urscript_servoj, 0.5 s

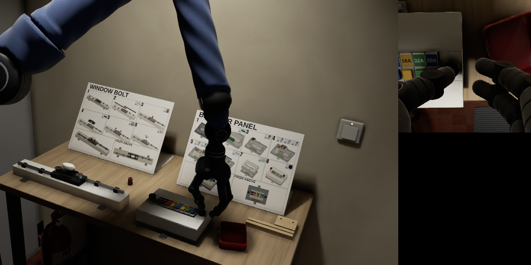R joints -19 136 -85 122 16 11 -138, 105 -814 104, 1 0 -100, -57 -82 0, 23, tips 0 -24 177, 15 22 178, -15 21 178. Torso joints 758. Base. Camera -966 -582 829, 90 -15 -40, -12 -99 9
servoj([-0.3344, 2.3706, -1.4749, 2.1340, 0.2789, 0.1970, -2.4010])
rq_move(217)
set_thumb([0.000, -0.024, 0.177])
set_index([0.015, 0.022, 0.178])
set_middle([-0.015, 0.021, 0.178])
set_torso([0.758])
set_base([0.000, 0.000, 0.0000])

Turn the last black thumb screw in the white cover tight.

servoj([-0.3582, 2.3503, -1.4609, 2.1198, 0.2931, 0.1889, -2.5519])
rq_move(218)
set_thumb([0.000, -0.023, 0.177])
set_middle([-0.015, 0.021, 0.179])
set_base([0.000, 0.000, -0.0001])
